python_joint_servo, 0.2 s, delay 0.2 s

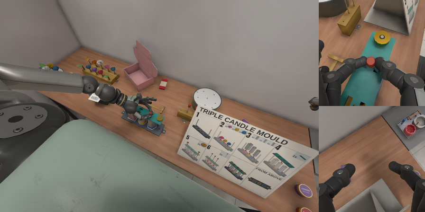R joints 124 51 -123 112 -78 -19 -94, 602 -377 1133, 48 -33 -81, -49 -87 6, 52, tips 0 -36 145, 23 103 129, 0 34 146, -23 103 129. L joints 66 90 -106 123 -18 14 134, 395 248 943, 30 -71 -64, -93 -35 -5, 8, tips 0 12 144, 23 -79 145, 0 -14 146, -23 -78 145. Torso joints 817. Base. Head 29 56. Camera 117 35 1531, 49 27 -83, 48 -88 0
right.servo_j([2.160, 0.890, -2.153, 1.960, -1.354, -0.338, -1.644])
right.gripper.move(0.052)
right.move_thumb(0.000, -0.036, 0.145)
right.move_index(0.023, 0.103, 0.129)
right.move_middle(0.000, 0.034, 0.146)
right.move_ring(-0.023, 0.103, 0.129)
left.servo_j([1.153, 1.563, -1.846, 2.149, -0.308, 0.240, 2.337])
left.gripper.move(0.008)
left.move_thumb(0.000, 0.012, 0.144)
left.move_index(0.023, -0.079, 0.145)
left.move_middle(0.000, -0.014, 0.146)
left.move_ring(-0.023, -0.078, 0.145)
torso.move(0.817)
base.move(0.000, 0.000, 0.000)
head.move(0.501, 0.980)

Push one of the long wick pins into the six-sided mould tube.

right.servo_j([2.157, 0.886, -2.153, 1.954, -1.352, -0.337, -1.646])
right.gripper.move(0.053)
right.move_index(0.023, 0.102, 0.129)
right.move_ring(-0.023, 0.102, 0.129)
left.servo_j([1.128, 1.534, -1.859, 2.122, -0.279, 0.226, 2.318])
left.gripper.move(0.000)
left.move_thumb(0.000, -0.015, 0.128)
left.move_middle(0.000, 0.028, 0.117)
left.move_ring(-0.023, -0.079, 0.144)
head.move(0.500, 0.980)
